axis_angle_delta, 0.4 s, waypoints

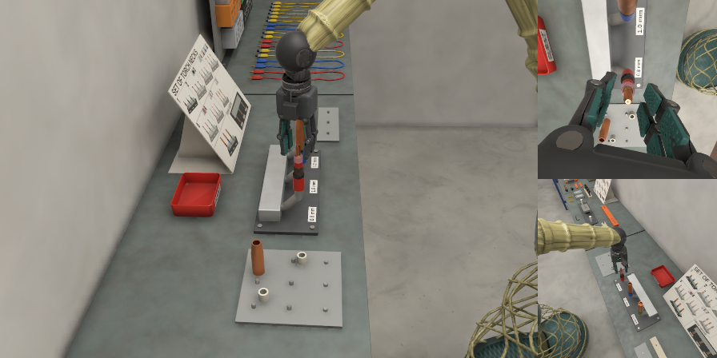R 728 -196 217, 0 0 -100, -90 44 0, 42. Base. Camera 825 869 879, -2 -82 -58, -100 6 -5

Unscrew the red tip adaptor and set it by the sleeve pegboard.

position: 0.0 0.0 -3.5; rotation: -0.73 -0.56 0.38 0.1
base: 0.0 0.0 0.0
